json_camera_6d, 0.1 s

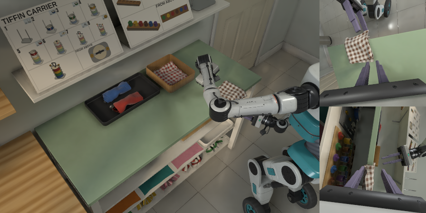R 428 -4 1577, -83 -42 37, 0 -67 -74, 64. L 288 -105 1572, 28 44 85, -70 70 -13, 23. Base. Camera 1942, 0 -67 -74
{"right": {"position": [0.428, -0.004, 1.577], "rotation": [-0.561, 0.611, -0.559, 0.004, -0.673, -0.740], "gripper": 0.064}, "left": {"position": [0.288, -0.105, 1.572], "rotation": [0.655, 0.559, -0.508, -0.701, 0.700, -0.134], "gripper": 0.023}, "base": [0.000, 0.000, 0.000]}

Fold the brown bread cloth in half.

{"right": {"position": [0.428, -0.004, 1.577], "rotation": [-0.561, 0.611, -0.559, 0.003, -0.673, -0.740], "gripper": 0.064}, "left": {"position": [0.289, -0.105, 1.572], "rotation": [0.625, 0.585, -0.517, -0.731, 0.671, -0.124], "gripper": 0.023}, "base": [0.000, 0.000, 0.000]}
